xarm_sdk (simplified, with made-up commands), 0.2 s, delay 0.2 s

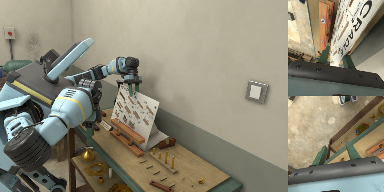R 358 -301 1038, 0 0 -100, 1 100 0, 57. L 575 197 1067, 8 -39 -92, 85 51 -14, 38. Base. Camera 451 -1131 1487, 13 94 -30, 99 -12 7
right.set_servo_cartesian([358.2, -301.0, 1037.5, 179.8, 0.2, 179.5])
right.set_gripper_position(437)
left.set_servo_cartesian([575.1, 196.6, 1066.7, -171.1, 22.0, 124.2])
left.set_gripper_position(290)
base.move(0.0, 0.0, 0.0)

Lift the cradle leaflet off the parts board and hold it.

right.set_servo_cartesian([358.1, -301.1, 1037.5, 179.8, 0.2, 179.5])
left.set_servo_cartesian([554.8, 184.3, 1075.6, -170.9, 22.0, 124.2])
left.set_gripper_position(289)
base.move(0.0, 0.1, 0.0)
